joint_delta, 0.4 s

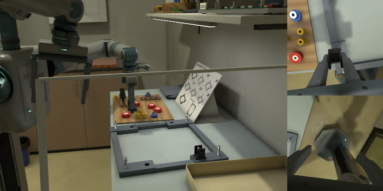R joints 158 42 -132 130 -35 80 -60, 334 -224 355, -21 0 -98, -85 -50 18, 128. L joints 98 72 -95 133 -87 90 80, 426 359 138, 0 1 -100, 32 -95 -1, 33. Torso joints 662. Base. Camera 710 -953 594, -16 94 -29, 99 16 -3

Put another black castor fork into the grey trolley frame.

R502501501499502502500500 L485293514454506480669467 T499 B500500500
